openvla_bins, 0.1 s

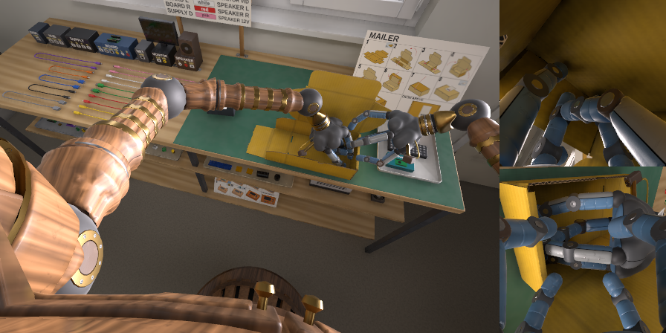R 362 -82 814, -72 18 67, -27 -96 -3, 85, tips 0 -52 179, 52 0 179, 0 52 179, -53 0 179. L 341 -41 906, 58 54 61, -77 13 62, 0, tips 0 -21 159, 33 -5 189, -1 -28 188, -33 -5 189. Base. Camera 1542, 0 -52 -86

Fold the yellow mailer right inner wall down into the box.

127 130 132 128 129 130 111 128 128 128 128 128 128 128 128 128 128 128 128 128 128 128 128 128 128 12 128 128 128 127 128 128 128 128 128 128 128 128 128 128 128
